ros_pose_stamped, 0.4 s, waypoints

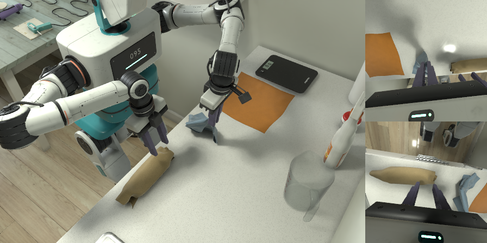R 367 -145 1002, 14 10 -98, -4 99 9, 44. L 460 20 1044, -14 7 -99, 3 -100 -7, 8. Base. Camera 864 -595 1837, -44 51 -74, 77 64 -3
right_pose: {position: {x: 0.3675, y: -0.1451, z: 1.0023}, orientation: {x: -0.016, y: 0.996, z: 0.048, w: 0.073}}
right_gripper: {position: 0.0443}
left_pose: {position: {x: 0.4600, y: 0.0196, z: 1.0435}, orientation: {x: -0.997, y: -0.020, z: 0.071, w: 0.035}}
left_gripper: {position: 0.0079}
base: {forward: 0.0000, left: 0.0000, turn_left: 0.000}

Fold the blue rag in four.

right_pose: {position: {x: 0.3682, y: -0.1605, z: 1.0044}, orientation: {x: -0.017, y: 0.997, z: 0.035, w: 0.067}}
right_gripper: {position: 0.0493}
left_pose: {position: {x: 0.4400, y: 0.0334, z: 1.1085}, orientation: {x: -0.999, y: -0.019, z: 0.042, w: 0.014}}
left_gripper: {position: 0.0059}
base: {forward: -0.0001, left: 0.0000, turn_left: 0.000}
